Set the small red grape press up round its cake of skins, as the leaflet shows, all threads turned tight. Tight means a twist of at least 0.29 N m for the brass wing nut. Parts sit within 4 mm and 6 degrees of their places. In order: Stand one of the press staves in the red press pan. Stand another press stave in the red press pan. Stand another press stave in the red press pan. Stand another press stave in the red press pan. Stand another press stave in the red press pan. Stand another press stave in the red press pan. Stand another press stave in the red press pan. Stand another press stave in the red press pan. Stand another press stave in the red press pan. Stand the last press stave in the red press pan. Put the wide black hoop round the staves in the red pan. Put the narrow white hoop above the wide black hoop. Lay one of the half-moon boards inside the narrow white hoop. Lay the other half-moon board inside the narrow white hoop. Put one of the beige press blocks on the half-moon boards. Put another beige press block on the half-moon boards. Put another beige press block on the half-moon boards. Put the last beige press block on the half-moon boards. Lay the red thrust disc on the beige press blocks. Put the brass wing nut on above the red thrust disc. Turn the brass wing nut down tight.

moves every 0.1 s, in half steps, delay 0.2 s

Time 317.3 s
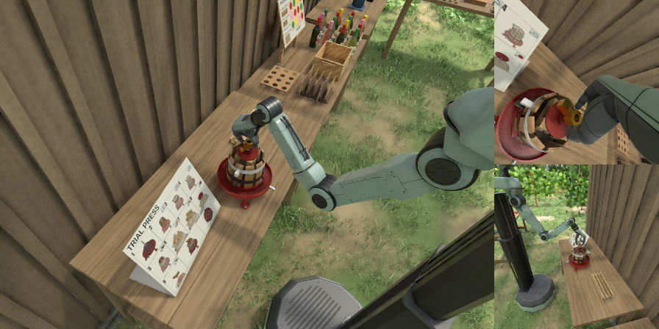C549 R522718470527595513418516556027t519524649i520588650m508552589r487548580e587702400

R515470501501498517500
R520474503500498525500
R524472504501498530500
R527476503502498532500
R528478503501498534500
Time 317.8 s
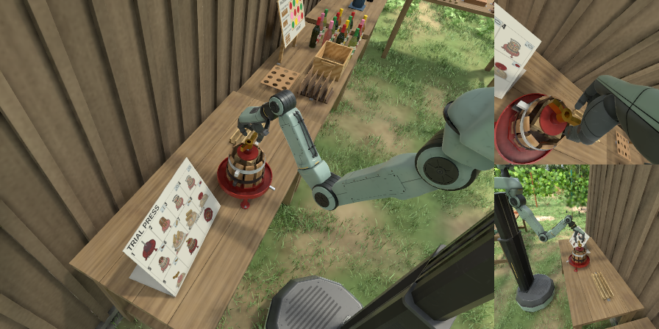C549 R526709471510599514416501554027t519524649i520588650m508552589r487548580e593705400

R528480503500500532500
R528484503499500527500
R524488504499498521500
R518492504501498515500
R508496501501500509500
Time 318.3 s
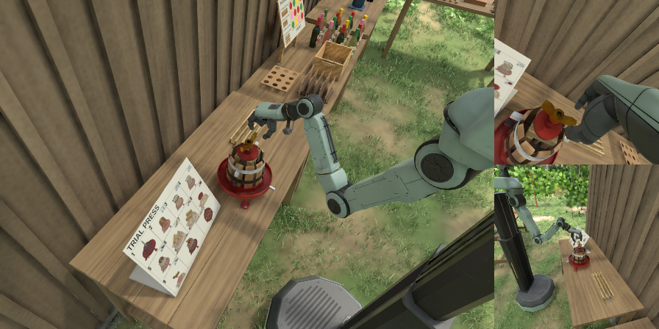C549 R532704472484598514418479553027t519524649i520588650m508552589r487548580e604709397

hold
R500502500
hold
hold
hold
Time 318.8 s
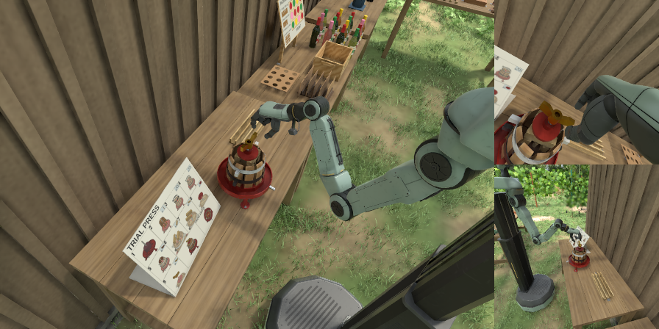C549 R533703472478597514419474553027t519524649i520588650m508552589r487548580e607711395

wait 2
Rt515507500i500505501m500499505r500500501
Rt546529492i500532497m498511534r500497516
Rt561554475i504564482m497559560r496526554
Rt547572455i511567473m496613539r492586558
Rt505575446i511547473m500613502r491622520
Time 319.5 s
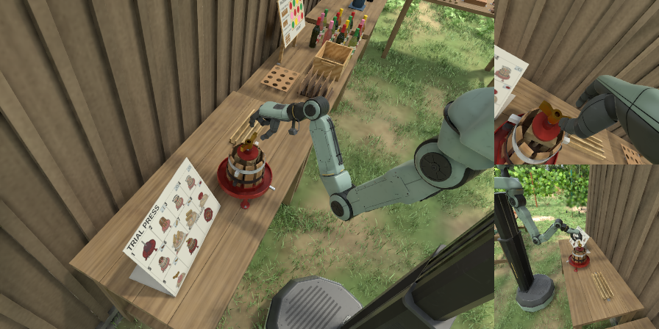C549 R533703472478597514419474553022t551540647i519608650m507554611r487546590e607711395

Rt487550462i510520485m502570477r495600482
Rt486522484
Rt495501501i499490509m500498501r500511489
Rt497484512i491460527m499456521r501477516
Rt488468516i490423531m500399506r504417523
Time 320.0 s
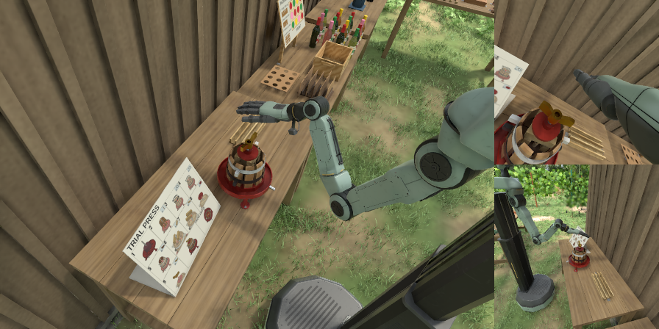C549 R533703472478597514419474553031t574622590i533667621m505677629r478672618e607711395

Rt474453510i494406517m502389463r508384484
Rt460446495i498435503m503426441r508407443
Rt471463492r505458446
Rt481479493i500493498
Rt490496495i500499500m501499495r500499492
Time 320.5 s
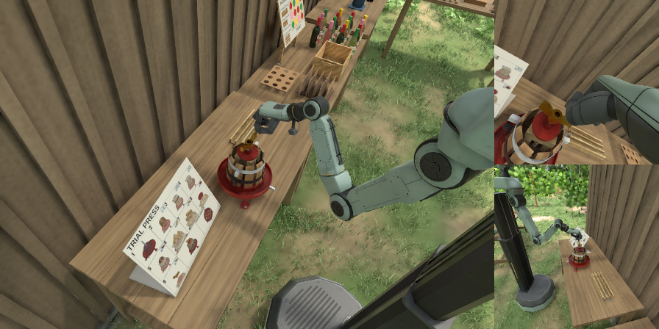C549 R533703472478597514419474553000t541567603i523563651m507554599r486549596e607711395

Rt495499496r500501494
R502508494500504500500i500497499m500500499
R506520489500506500500t498499498
R510528484500504500500t499500498
R511532480
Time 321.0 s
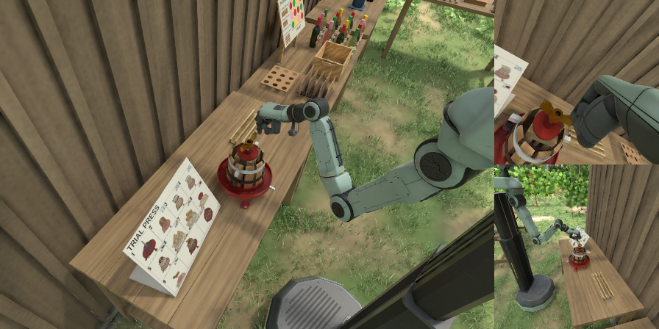C549 R534705471479597515420474554000t528553598i523559649m508552590r487549580e607711394

R504536476
R496536473
R489528471
R480520470
R472514471
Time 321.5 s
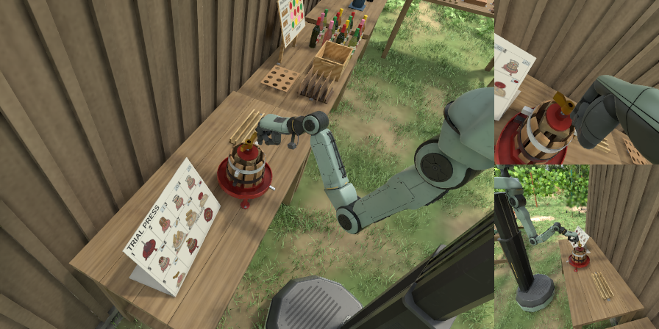C549 R535714465479597515421474555000t527553596i523558649m508552590r487549580e612714385

R465506478
R458502486
R451502494
R446500511
R442500533
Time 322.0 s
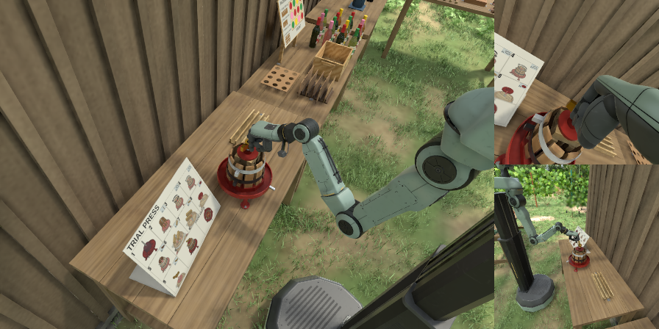C549 R525717459479597515421474555000t527553596i523558649m508552590r487549580e611715381

R455500559i500499500
R478500579
R514500583i500502501
R550500572
R575500540
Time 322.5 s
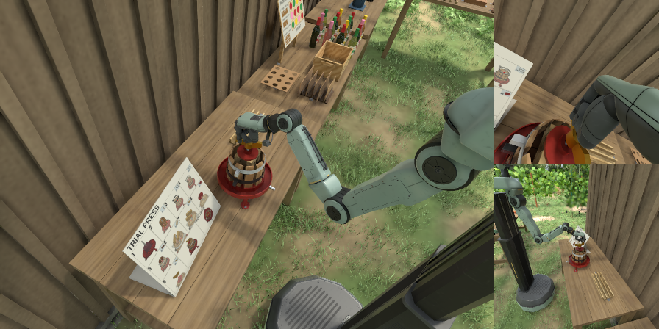C549 R514717473479597515420475555000t527553596i523556648m508552590r487549580e602710392

R587500504i499501500
R575502464
R554502434
R517502417i500501500
R480502415
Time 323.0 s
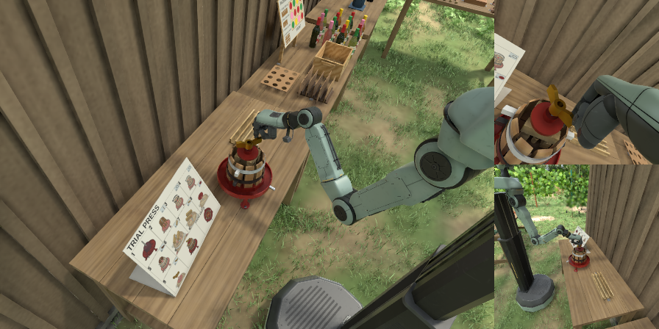C549 R534717475478596515421474555000t527553596i523560650m508552590r487549580e609712392

R445502437i500502501
R420502467498500499500i501495499
R416502506i501494498
R423502540i500496498
R454500569i500498499
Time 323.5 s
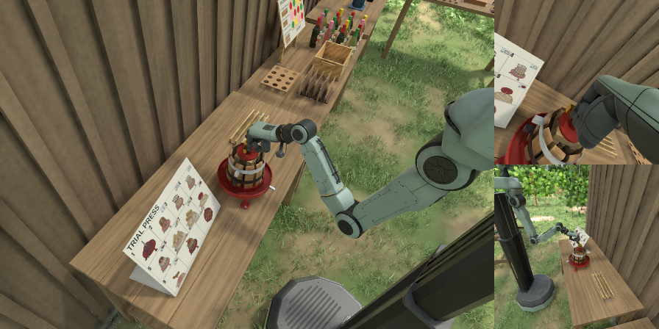C549 R523718459479597515421474555000t527553596i523559649m508552590r487549580e611715382

R488500585i500499500
R530500580i500500501
R564500561i500499500
R582500527i499502500
R586500489i500502500
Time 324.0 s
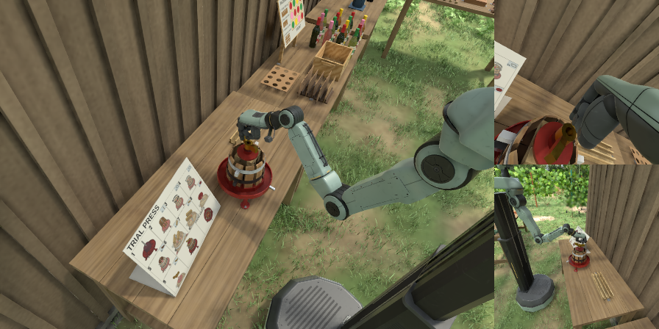C549 R518718478479597514421475555000t527553596i524556648m508552590r487549580e602709395

R569502451
R542502425i499502500
R501502416
R465502423i499503500
R435502449
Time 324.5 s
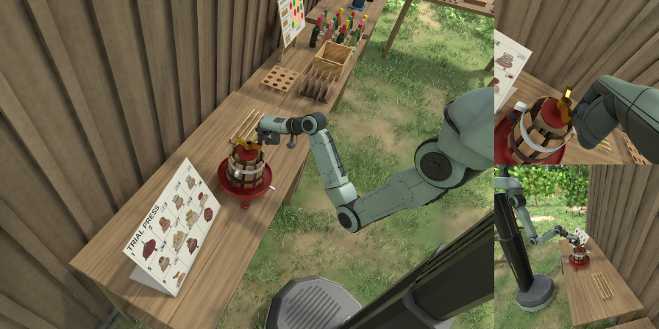C549 R535718469478596515421474556000t527552597i523557649m508552590r487549580e612714386

R417502478i499503501
R418502519i499504501
R433500554i499503501
R468500576
R503500585
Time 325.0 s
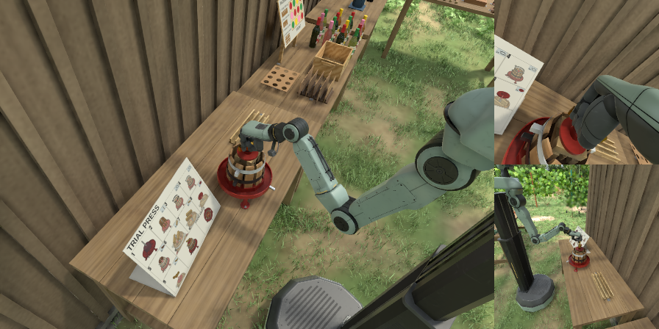C549 R517719463479597515421475556000t527553596i523557649m508552590r487549580e607714384

R543500573
R572500549
R583502511
R582500475i500499499
R560502442i500498499
